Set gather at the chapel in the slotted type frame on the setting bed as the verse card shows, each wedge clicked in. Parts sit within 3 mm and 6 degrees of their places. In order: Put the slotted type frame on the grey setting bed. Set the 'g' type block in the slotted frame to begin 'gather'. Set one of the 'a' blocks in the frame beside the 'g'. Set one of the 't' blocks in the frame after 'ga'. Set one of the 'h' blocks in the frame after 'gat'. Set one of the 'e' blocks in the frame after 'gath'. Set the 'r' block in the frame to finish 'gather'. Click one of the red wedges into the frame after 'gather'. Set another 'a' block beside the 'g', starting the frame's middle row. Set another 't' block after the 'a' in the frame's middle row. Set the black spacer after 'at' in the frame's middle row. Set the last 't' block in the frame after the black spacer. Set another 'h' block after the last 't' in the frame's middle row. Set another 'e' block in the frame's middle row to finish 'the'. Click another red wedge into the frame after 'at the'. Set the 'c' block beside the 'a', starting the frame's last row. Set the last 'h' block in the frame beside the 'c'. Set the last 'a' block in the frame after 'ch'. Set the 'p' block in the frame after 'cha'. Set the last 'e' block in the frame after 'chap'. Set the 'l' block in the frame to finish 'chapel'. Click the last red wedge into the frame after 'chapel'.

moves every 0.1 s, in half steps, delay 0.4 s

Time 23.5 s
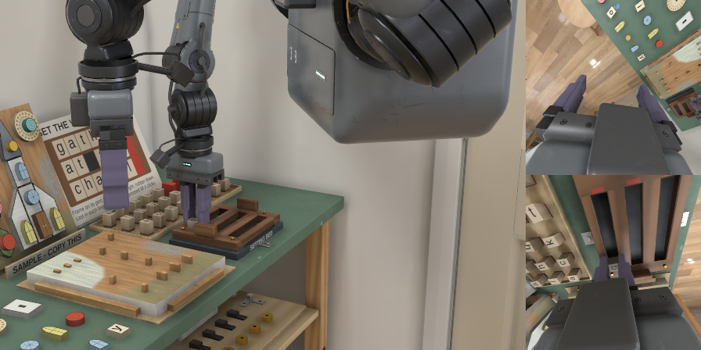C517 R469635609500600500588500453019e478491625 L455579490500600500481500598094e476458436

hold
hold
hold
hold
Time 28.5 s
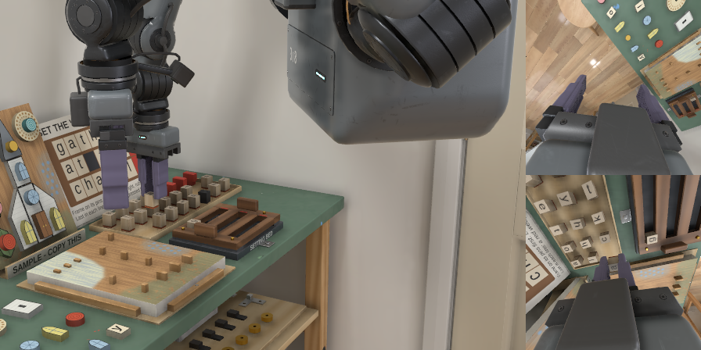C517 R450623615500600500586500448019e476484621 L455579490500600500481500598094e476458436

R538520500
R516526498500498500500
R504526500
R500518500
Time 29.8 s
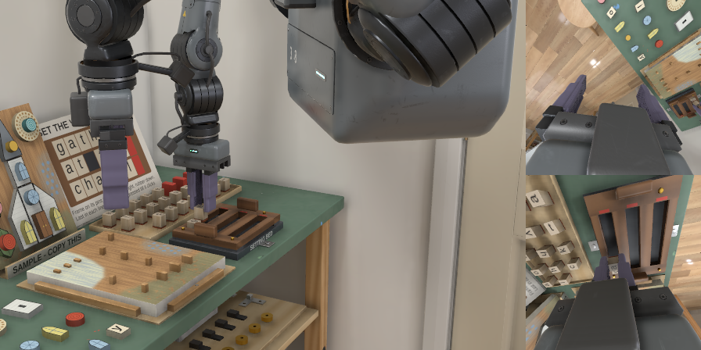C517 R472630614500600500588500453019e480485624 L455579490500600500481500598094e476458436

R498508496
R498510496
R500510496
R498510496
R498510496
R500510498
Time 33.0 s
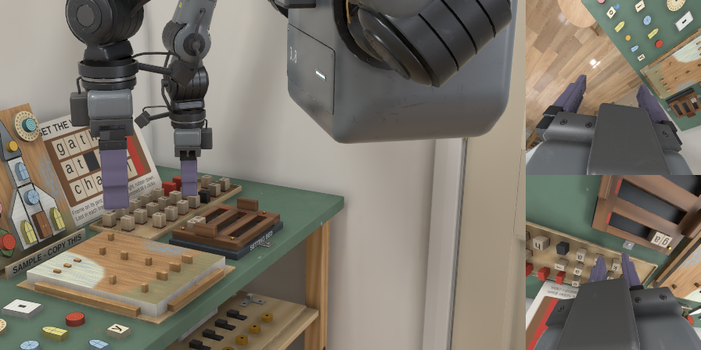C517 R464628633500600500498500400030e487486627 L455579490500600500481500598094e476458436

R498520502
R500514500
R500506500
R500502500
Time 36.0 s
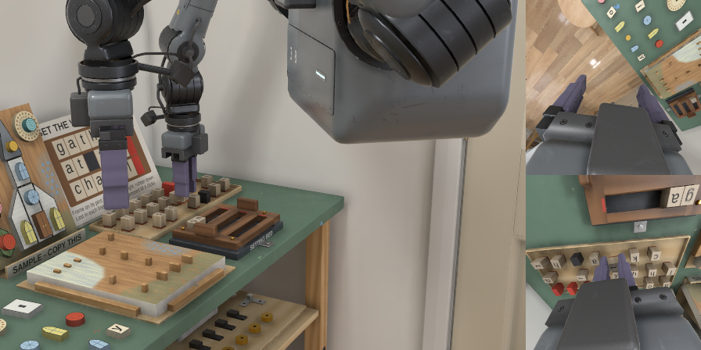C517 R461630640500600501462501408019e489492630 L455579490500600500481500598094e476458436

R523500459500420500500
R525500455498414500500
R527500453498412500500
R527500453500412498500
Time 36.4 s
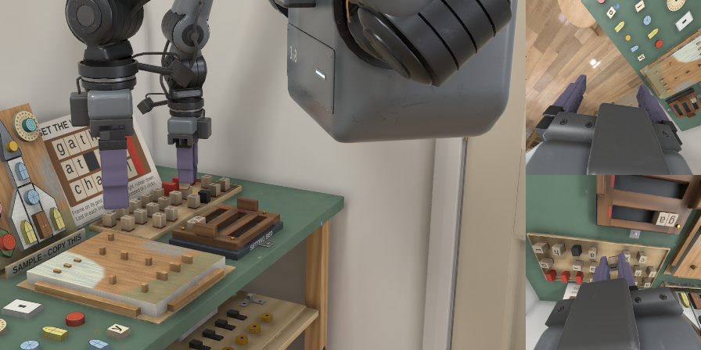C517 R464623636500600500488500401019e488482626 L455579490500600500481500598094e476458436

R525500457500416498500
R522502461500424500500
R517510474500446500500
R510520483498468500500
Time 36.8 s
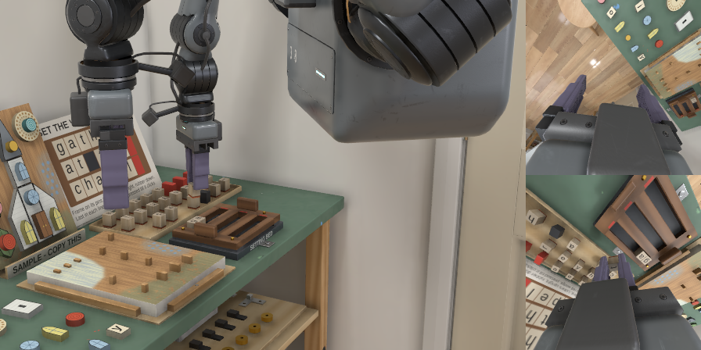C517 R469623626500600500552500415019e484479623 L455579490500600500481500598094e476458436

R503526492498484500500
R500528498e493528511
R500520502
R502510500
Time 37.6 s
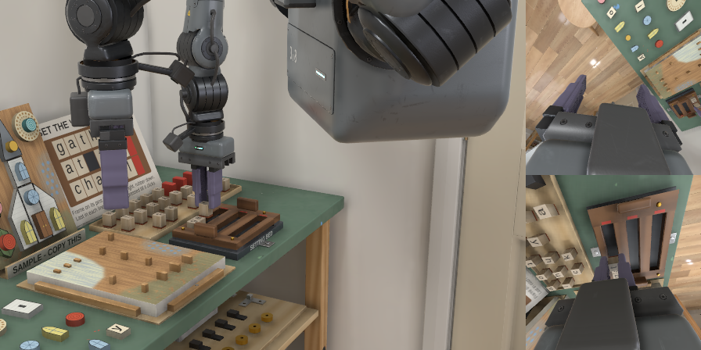C517 R474630618500600500588500453019e480484623 L455579490500600500481500598094e476458436

hold
R498502500
R498506498
R500508498
R500508498
R498508496502500500500
R498510496
R498512496
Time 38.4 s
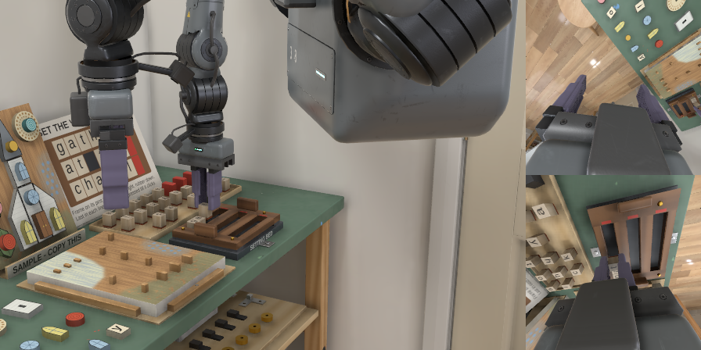C517 R473630618500600500588500453019e480485624 L455579490500600500481500598094e476458436

R498510496
R498508496
R498508498
R500508498
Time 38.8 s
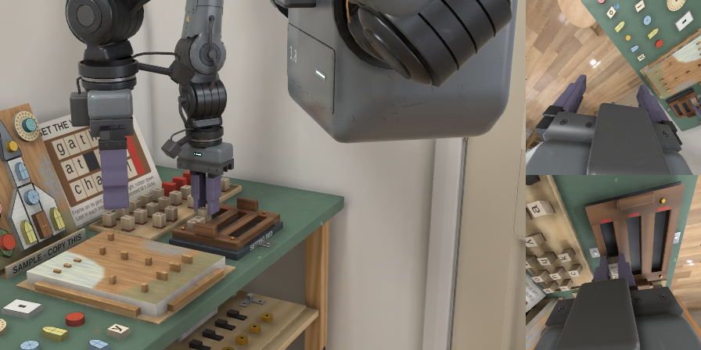C517 R473632617500600501588500453019e480488625 L455579490500600500481500598094e476458436

hold
R500502500500500500511
hold
hold
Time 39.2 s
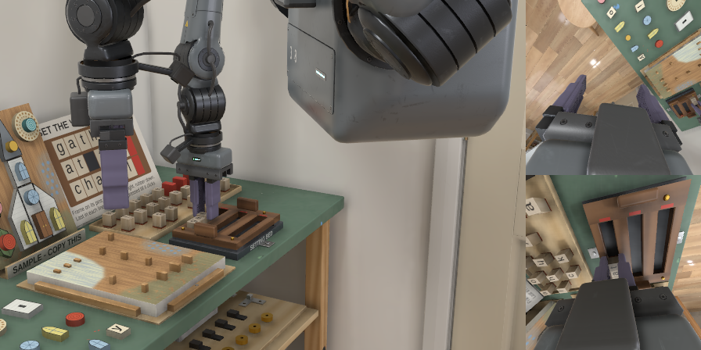C517 R473635616500600500588500453019e480490626 L455579490500600500481500598094e476458436

hold
hold
hold
hold
hold
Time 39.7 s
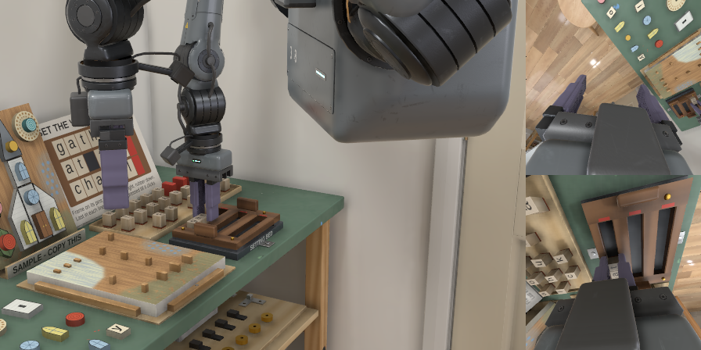C517 R473635616500600500588500453019e480491626 L455579490500600500481500598094e476458436

R500484500
R498470502
R489466505
R477470509
R454482518500498500500
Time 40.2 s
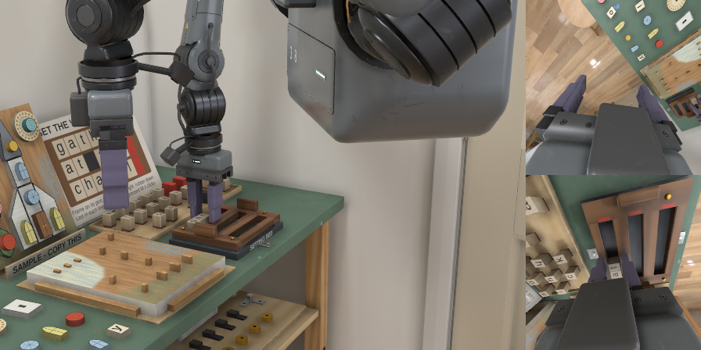C517 R473635616500600500588500453030e480491626 L455579490500600500481500598094e476458436

R433494526500496500500
R421498533500496500500
R416500536500496500500
R419500534500496500500e482522500
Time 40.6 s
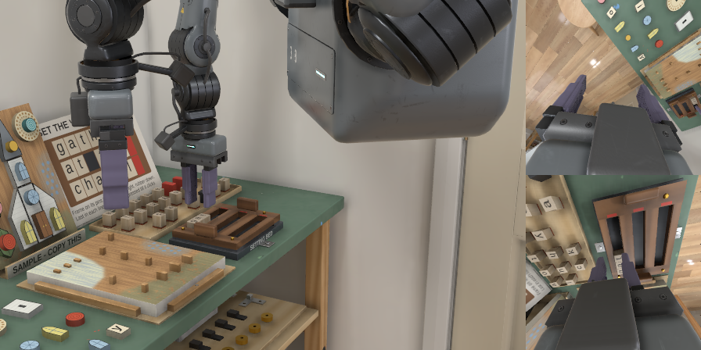C517 R469628618500600500588500453030e479484623 L455579490500600500481500598094e476458436

R427502529500496500500e480522498
R446508522
R469514514500498500500
R487520506
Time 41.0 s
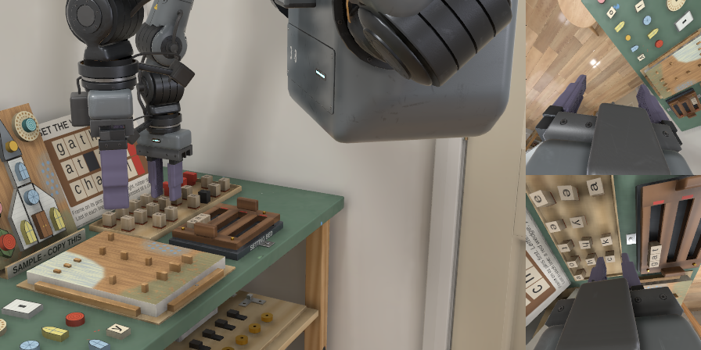C517 R451628625500600500590500456030e478486623 L455579490500600500481500598094e476458436

R496520500
R500514500
R500508500
hold
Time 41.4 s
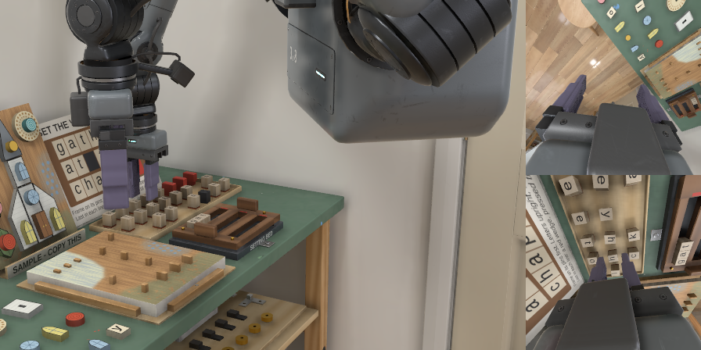C517 R441630629500600500591500458030e474491623 L455579490500600500481500598094e476458436

hold
hold
R498506500
R500514500500502500500
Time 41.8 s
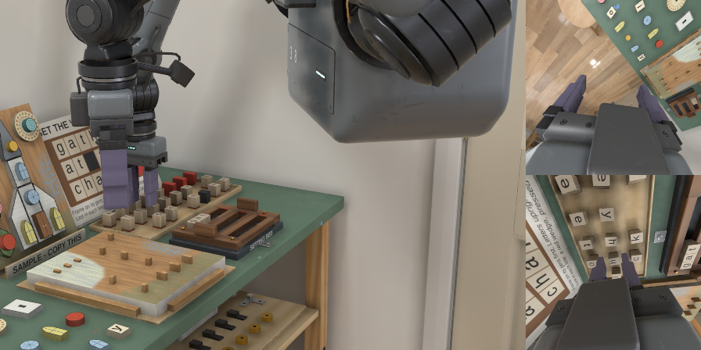C517 R441633629500600500591500458030e474495624 L455579490500600500481500598094e476458436

R502518500
R502518500500502500500
R500514500
R500510500
hold
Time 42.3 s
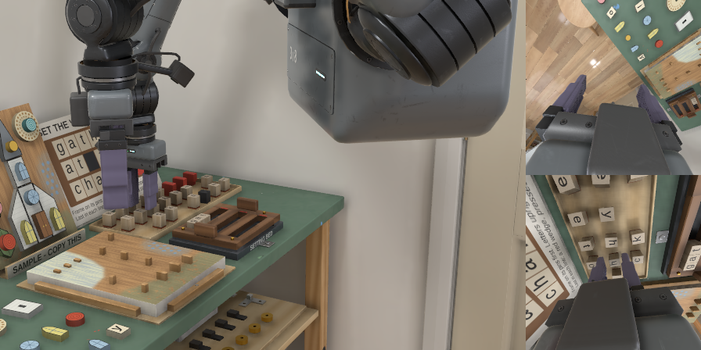C517 R441635629500600500590500457030e474496625 L455579490500600500481500598094e476458436

hold
R500500502500500500470
hold
hold
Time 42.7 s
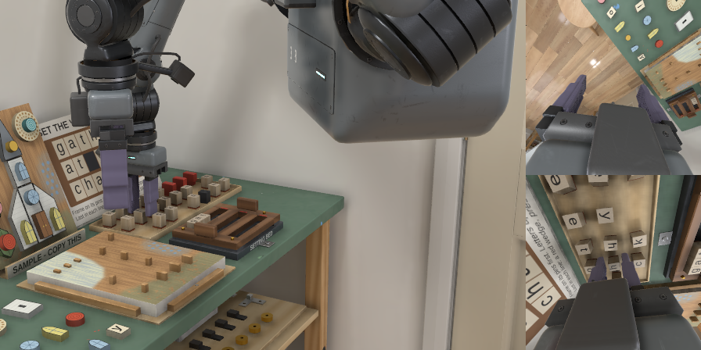C517 R441638629500600500590500457030e474499625 L455579490500600500481500598094e476458436

hold
hold
hold
hold
hold
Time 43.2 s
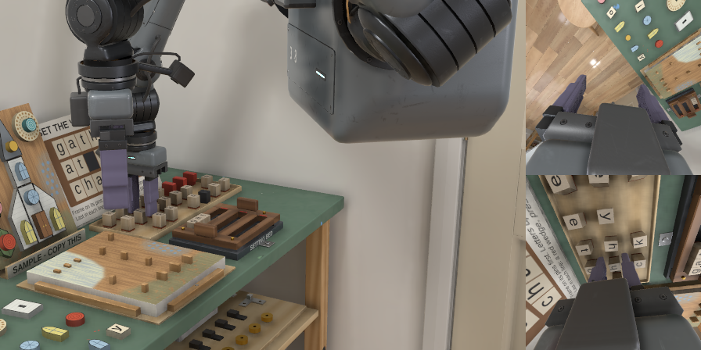C517 R441638630500600500590500457029e474500626 L455579490500600500481500598094e476458436

R500486500
R500470500
R498452500
R502444498
R512450497
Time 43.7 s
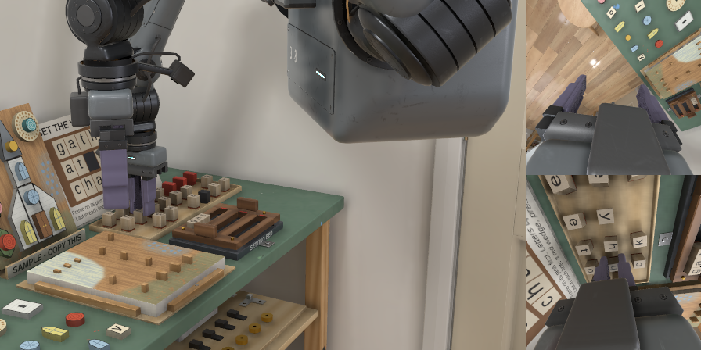C517 R441638630500600500590500457019e474500626 L455579490500600500481500598094e476458436

R526464495
R551482490500502500500
R573496483
R586502482500502500500
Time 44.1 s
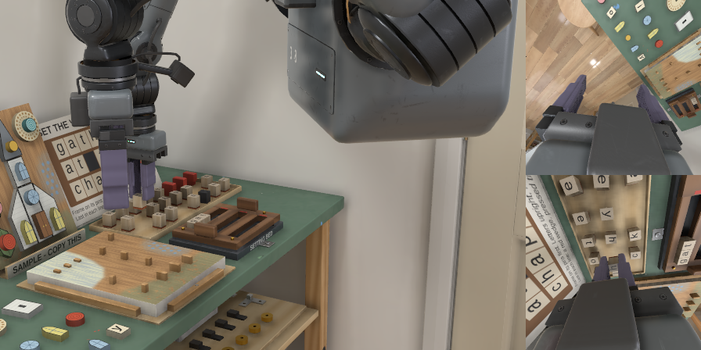C517 R441628629500600500590500457019e475490623 L455579490500600500481500598094e476458436

R590500481498504500500
R588500482
R581502482500502500500
R559512487500502498500
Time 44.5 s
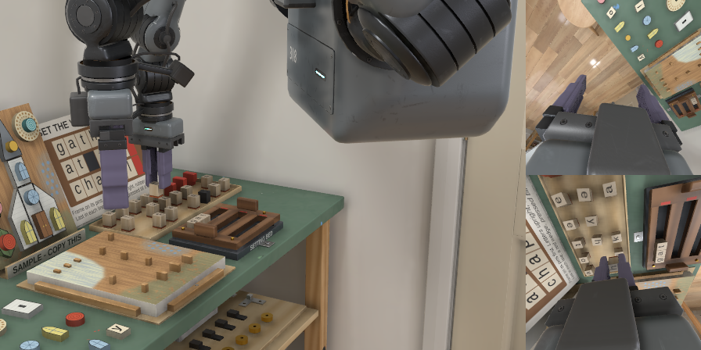C517 R452623627500600501590500456019e479482622 L455579490500600500481500598094e476458436

R535520492
R516526496
R504526500
R500520500
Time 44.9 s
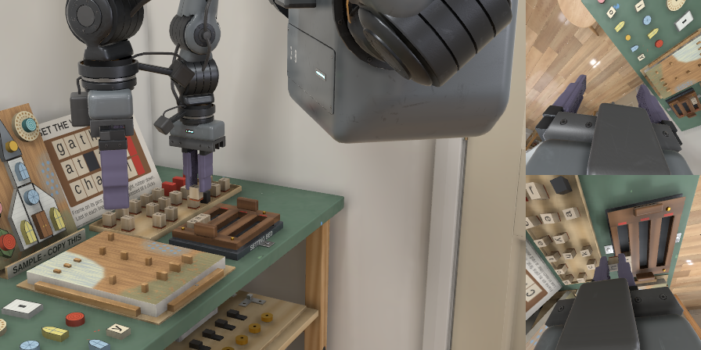C517 R471623623499600500589501454019e483479622 L455579490500600500481500598094e476458436

R500510500
R500504500
hold
hold
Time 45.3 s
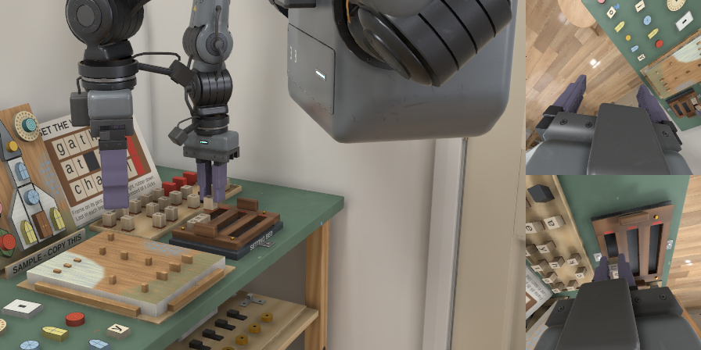C517 R476629622500600500589500453019e483483624 L455579490500600500481500598094e476458436

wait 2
R500502500
R500504498
R498506496
R498508496
R498510496
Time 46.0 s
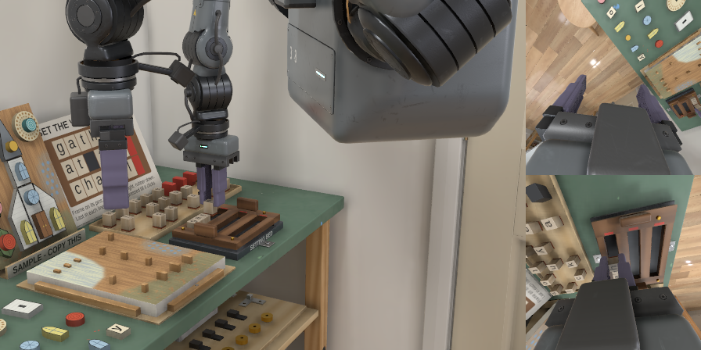C517 R476630622500600500589500454019e483485625 L455579490500600500481500598094e476458436

R498510496
R498510496
R498510498
R500510498
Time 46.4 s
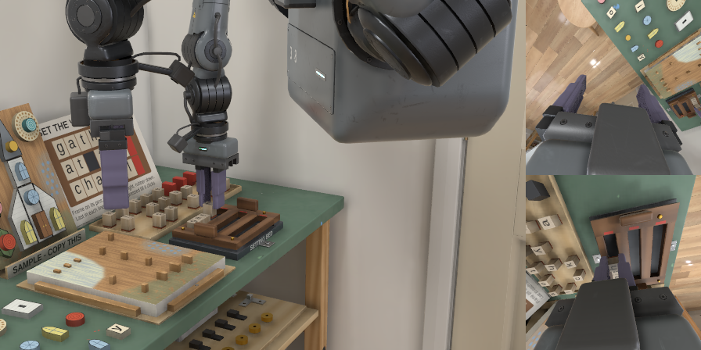C517 R475631621500600500589500453019e483486626 L455579490500600500481500598094e476458436

R500508496500500502500
R500506496
hold
R500502500500500500511
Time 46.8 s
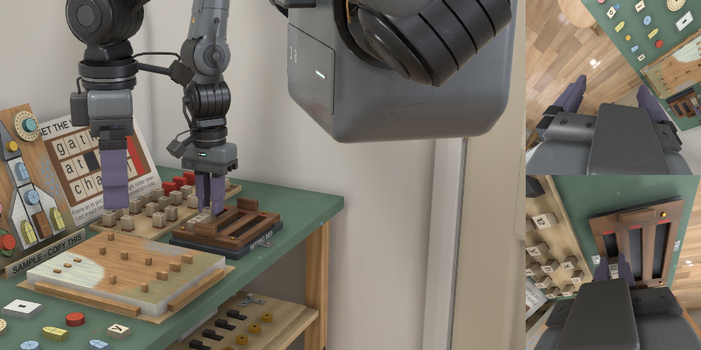C517 R475634621500600500589500454019e484489627 L455579490500600500481500598094e476458436

hold
hold
hold
hold
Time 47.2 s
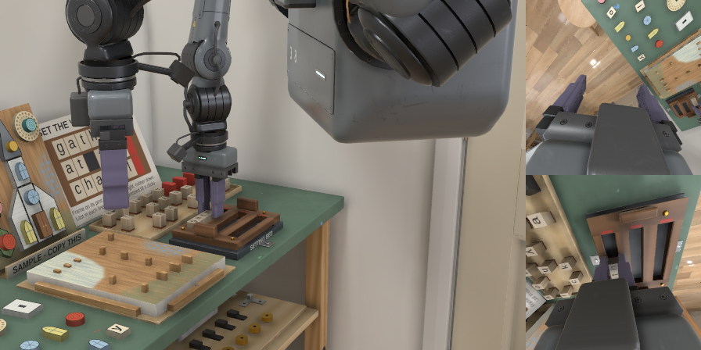C517 R475635620500600500589500454019e484490627 L455579490500600500481500598094e476458436

hold
hold
hold
R500486500
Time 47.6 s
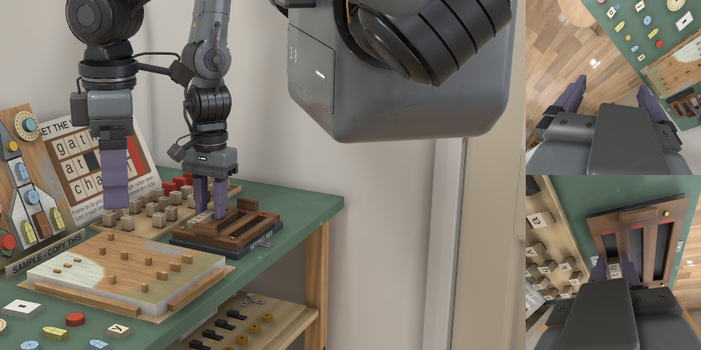C517 R475635620500600500589500454030e484490627 L455579490500600500481500598094e476458436

R498472502e490468483
R491466513
R483468524
R467480546500496500500
R453494566500494500500
R445500579500494500500
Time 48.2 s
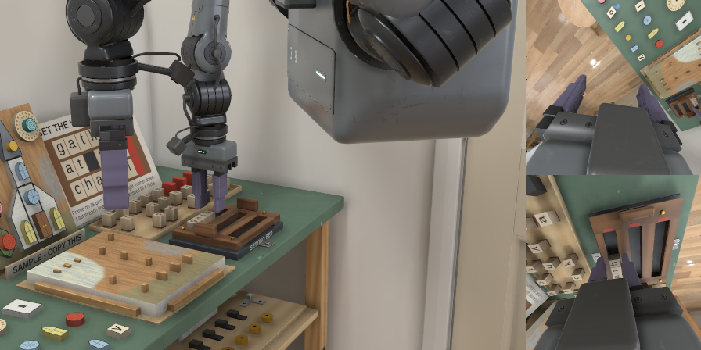C517 R474631621500600500589500454030e483487626 L455580490500600500481500598094e476458436

R440500586500494500500
R438500588500494500500
R438500586500494500500
R443500581500494500500
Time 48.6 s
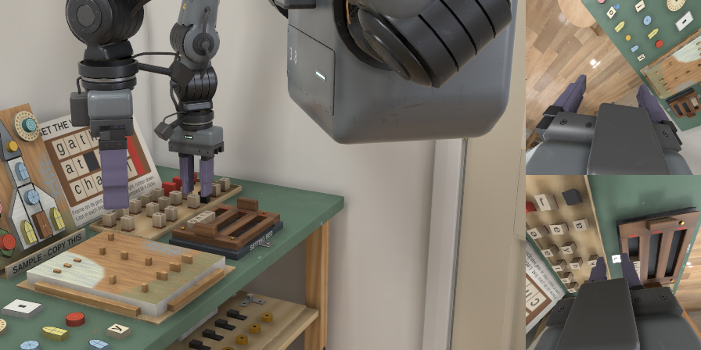C517 R466628632500600500590500456030e482483624 L455579490500600500481500598094e476458436

R450500572502494500500
R464508553502496500500
R477516531
R489520513
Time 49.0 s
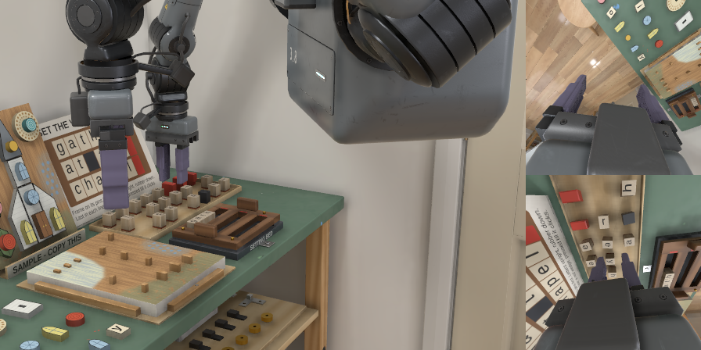C517 R452628651500600499592500461030e481490626 L455579490500600500481500598094e476458436

R496518504
R500514500
R500508500
hold
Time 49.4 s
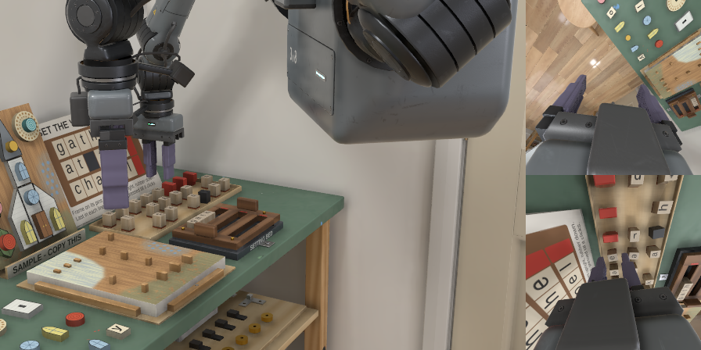C517 R446630662500600500593500463030e480498628 L455579490500600500481500598094e476458436

hold
hold
R500506500500502500500
R500514500500504500500
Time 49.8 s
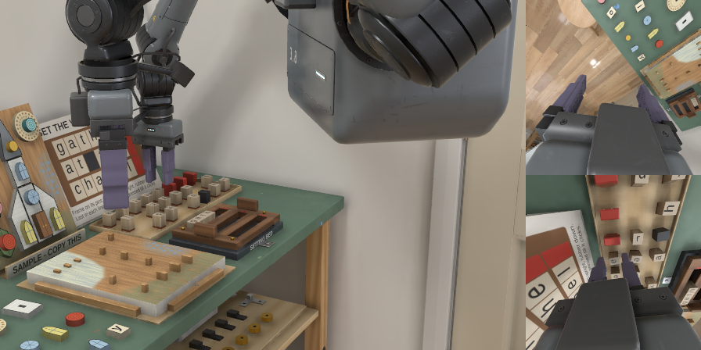C517 R446633662500600500593500463030e480501629 L455579490500600500481500598094e476458436

R500520500500504500500
R500520500
R500514500500502500500
R500508500
hold
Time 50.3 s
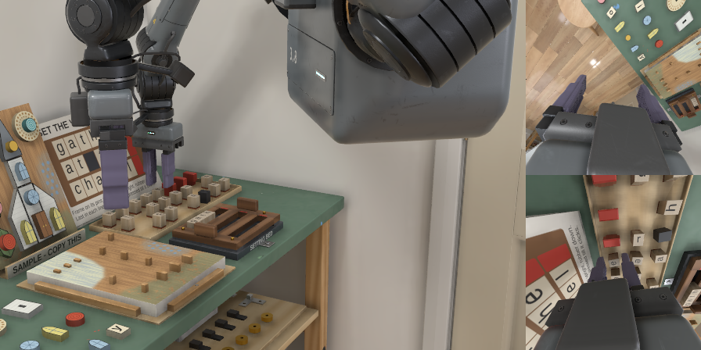C517 R446635662500600500592500461030e480503629 L455579490500600500481500598094e476458436

hold
R500500500500500500470
R500502500
hold
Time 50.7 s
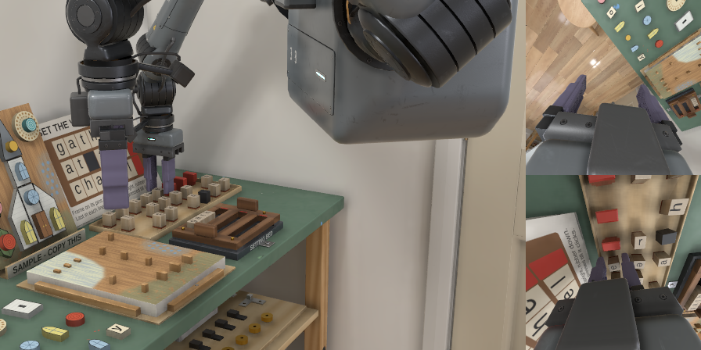C517 R445637662500600500592500460030e480506630 L455579490500600500481500598094e476458436

hold
hold
hold
hold
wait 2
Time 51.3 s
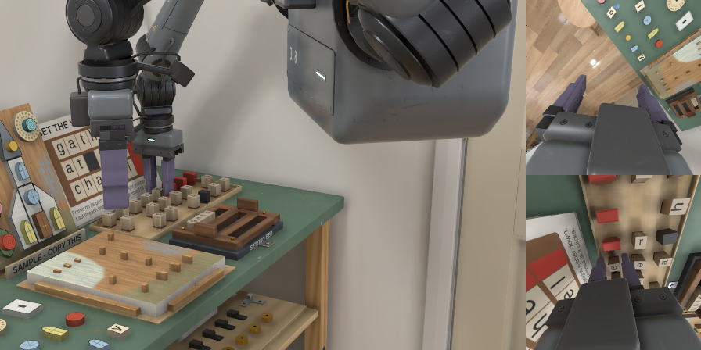C517 R445638662500600500592500460030e480506630 L455579490500600500481500598094e476458436

hold
R500486500
R500470500
R498452500
R502444500
R509450491
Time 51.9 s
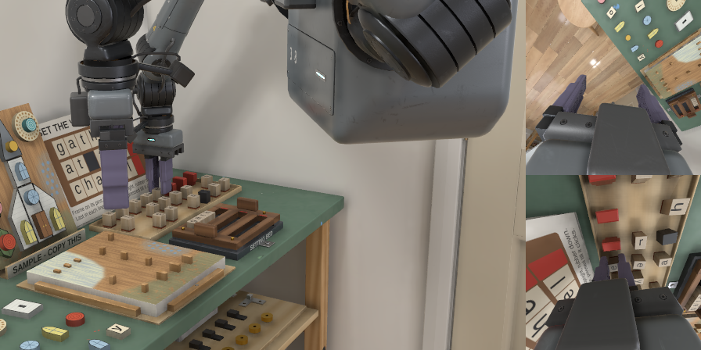C517 R445638662500600500592500460019e480506630 L455579490500600500481500598094e476458436

R520464478
R536482460498502500500
R550494444500504500500
R563500432500504500500
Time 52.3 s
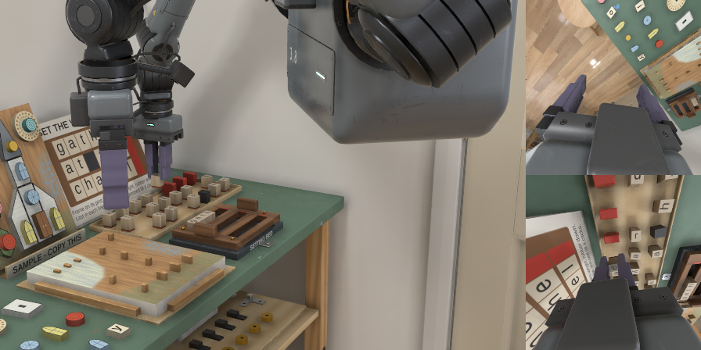C517 R446628662500600501592500460019e480497628 L455579490500600500481500598094e476458436

R566502426500504500500
R568502424500504500500
R568500424498504498500
R562500428498504498500
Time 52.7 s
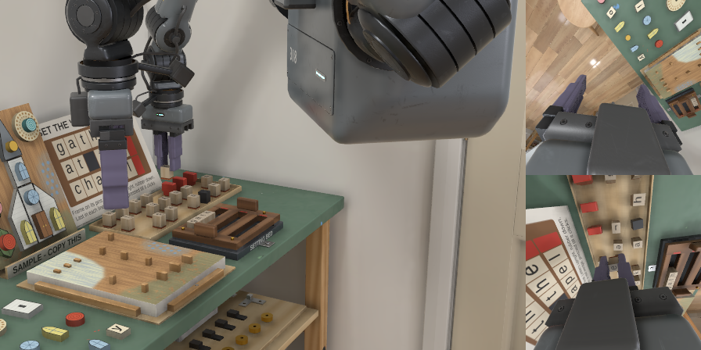C517 R453623653500600500591500458019e482487625 L455579490500600500481500598094e476458436

R555502437500504500500
R541510455
R525520473
R511528487
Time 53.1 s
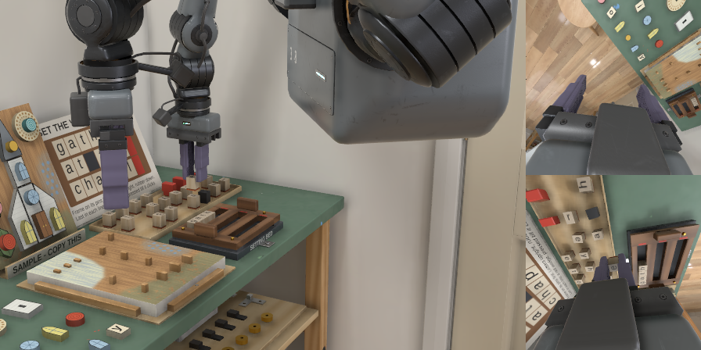C517 R468623636500600500590500456019e484480623 L455579490500600500481500598094e476458436

R504528496
R500518500
R498510502500502500500
hold
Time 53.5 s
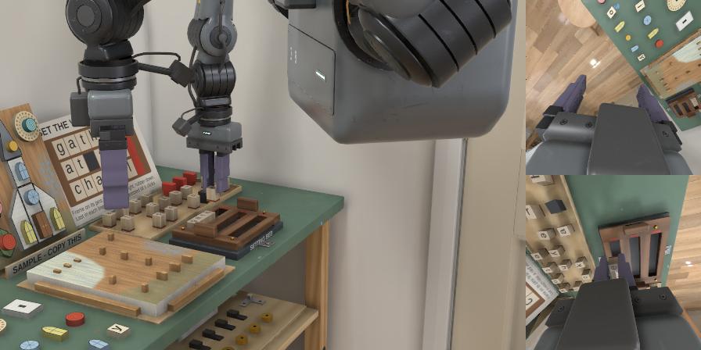C517 R477625626500600500589500454019e485480623 L455579490500600500481500598094e476458436

hold
hold
hold
hold
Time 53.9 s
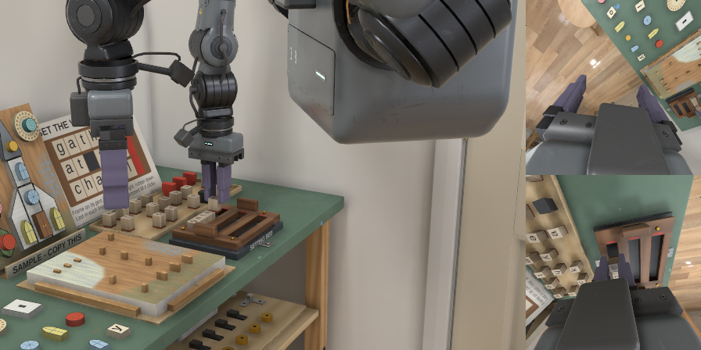C517 R478630626500600500588500453019e486485626 L455579490500600500481500598094e476458436

R500502498
R500504498
R500506498
R500508496
R498510496
R498510496
R498510496
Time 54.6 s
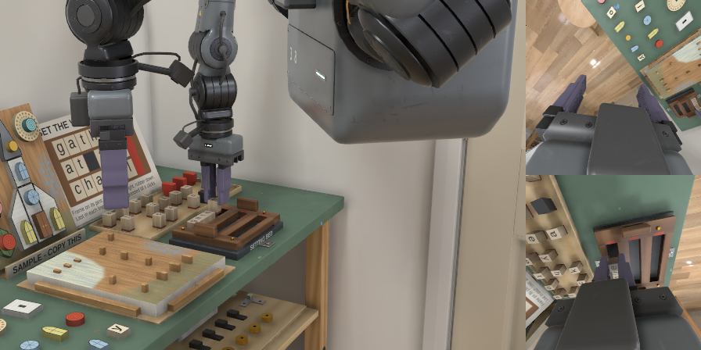C517 R477631625500600500588500453019e486485626 L455579490500600500481500598094e476458436

R498510496
R500510496
R500508498
R500506500
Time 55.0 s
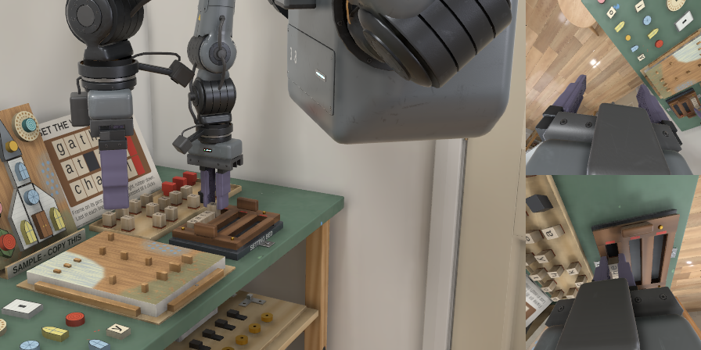C517 R477633624500600500588500453019e486487627 L455579490500600500481500598094e476458436

R500504500
R500502500500500500511
hold
hold
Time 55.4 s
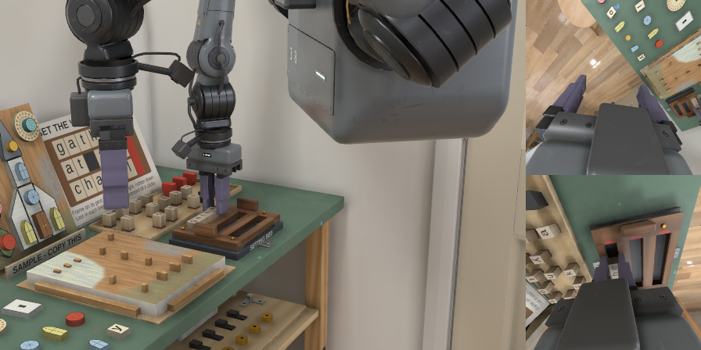C517 R477635624500600500588500453019e486490628 L455579490500600500481500598094e476458436

hold
hold
hold
hold
hold
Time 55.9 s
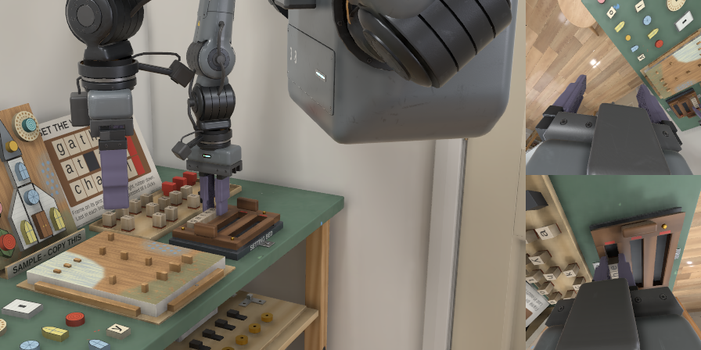C517 R477635624500600500588500453019e486490628 L455579490500600500481500598094e476458436

R500486500
R500472502500502500500
R495466511500512500500
R490468521500526500500
R481482543500550500500
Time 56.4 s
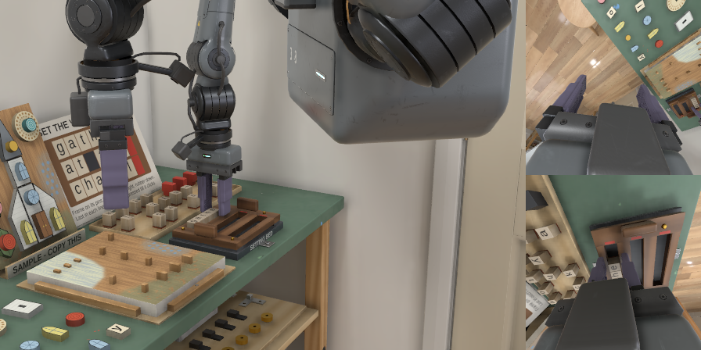C517 R477635624500600500588500453030e486490628 L455579490500600500481500598094e476458436

R475494563500574500500
R470500574500588500500
R467500580500594500500
R465500583500598500500
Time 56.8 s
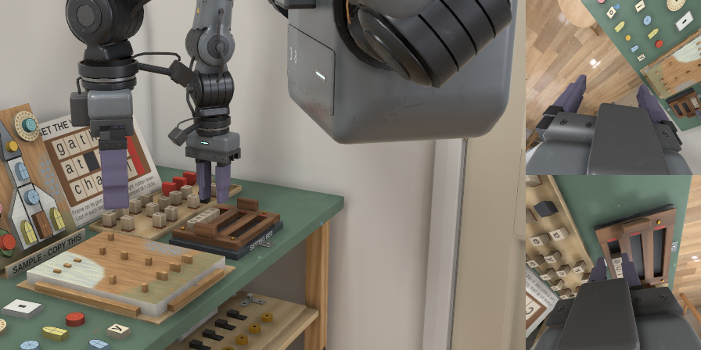C517 R476628626500600500583500444030e486483625 L455579490500600500481500598094e476458436

R467500580500596500500
R468500574500590500500
R472502568502582500500
R480508549502560500500
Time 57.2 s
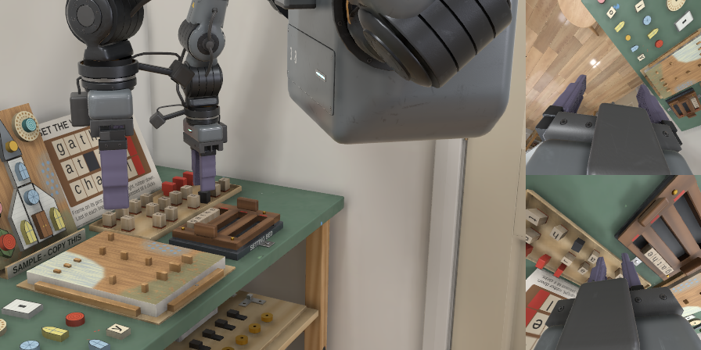C517 R469628642500600500533500406030e490486628 L455579490500600500481500598094e476458436

R487514530500536500500
R495520513500516500500
R498520504
R500514500
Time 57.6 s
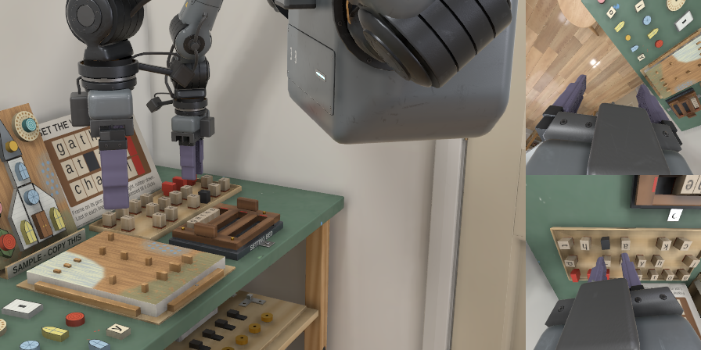C517 R462628659500600500465500406030e493493631 L455579490500600500481500598094e476458436

R500508500
hold
hold
hold
